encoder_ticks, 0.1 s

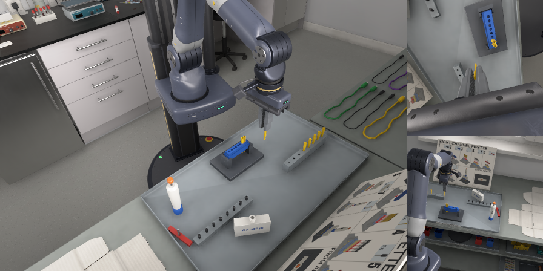R joints -8 30 82 0 68 -97, 512 66 161, 0 0 -100, -97 -26 0, 7. Torso joints 429. Base. Camera 990 -292 669, -69 25 -68, 41 91 -8
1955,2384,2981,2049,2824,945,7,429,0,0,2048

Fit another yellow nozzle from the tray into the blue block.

2009,2342,3032,2048,2822,897,5,429,0,0,2048
